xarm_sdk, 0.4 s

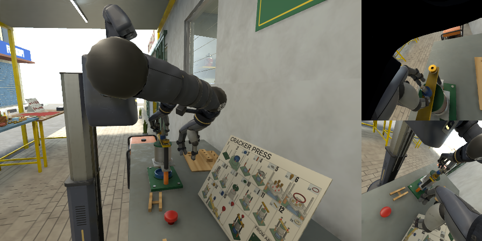R 312 -269 239, 0 0 -100, -36 93 0, 43, tips 14 18 124, 24 76 126, 6 76 125, -10 40 66, -21 39 60. L 250 31 248, 14 16 -98, 65 -76 -3, 41, tips 15 -19 124, 24 -75 125, 6 -75 125, -10 -42 64, -22 -40 57. Base. Camera 162 -871 466, 20 97 -17, 98 -20 1
right.set_servo_cartesian([311.5, -269.3, 239.2, -179.8, 0.1, -159.0])
right.set_gripper_position(377)
right.move_thumb(14.5, 18.0, 124.1)
right.move_index(24.0, 75.5, 125.5)
right.move_middle(6.4, 75.7, 125.1)
right.move_ring(-9.6, 40.1, 65.6)
right.move_little(-21.4, 39.1, 59.7)
left.set_servo_cartesian([250.2, 31.3, 247.8, -178.1, -12.2, 40.2])
left.set_gripper_position(361)
left.move_thumb(15.1, -18.8, 124.5)
left.move_index(24.3, -74.6, 125.3)
left.move_middle(5.7, -74.5, 125.0)
left.move_ring(-9.8, -41.5, 63.6)
left.move_little(-21.7, -39.5, 57.2)
base.move(0.0, 0.0, 0.0)

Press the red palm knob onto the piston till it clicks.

right.set_servo_cartesian([276.4, -285.6, 155.4, -180.0, -0.1, -165.9])
right.set_gripper_position(558)
right.move_thumb(15.0, 7.9, 124.1)
right.move_index(24.0, 85.7, 125.5)
right.move_middle(6.4, 85.9, 125.1)
right.move_ring(-9.6, 40.1, 65.7)
right.move_little(-20.8, 38.9, 59.2)
left.set_servo_cartesian([256.7, 49.6, 312.2, -177.9, -11.6, 47.3])
left.set_gripper_position(360)
left.move_thumb(15.0, -19.1, 124.5)
left.move_index(24.2, -74.7, 125.3)
left.move_middle(5.7, -74.4, 125.0)
left.move_ring(-9.8, -40.0, 65.4)
left.move_little(-20.8, -38.7, 59.6)
